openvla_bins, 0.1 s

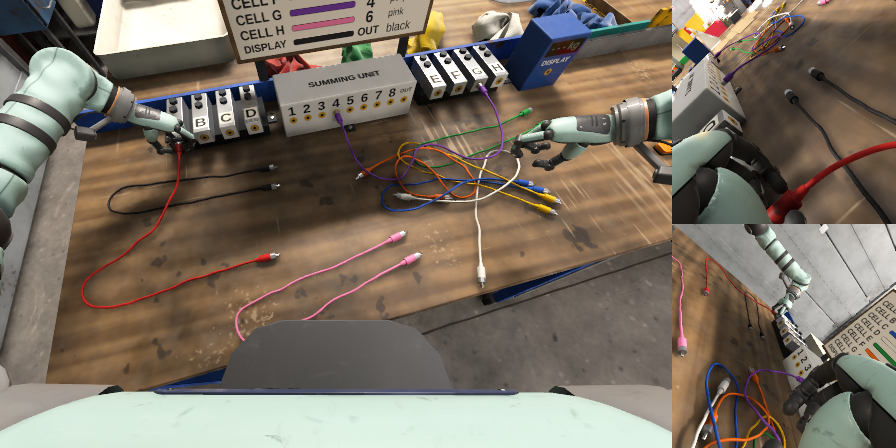R 322 -107 489, -28 36 89, -91 -38 -13, 13, tips 14 21 90, 14 58 92, 5 36 62. L -341 -159 628, 2 52 85, -97 22 -11, 10, tips 16 -24 90, 15 -55 91, 5 -37 56. Base. Head 0 57. Camera 529, 0 -46 -89

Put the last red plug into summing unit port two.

128 128 128 128 128 128 42 128 128 128 128 128 128 128 128 128 129 128 117 130 128 128 38 128 131 128 127 125 128 128 128 130 128 128 128 128 128
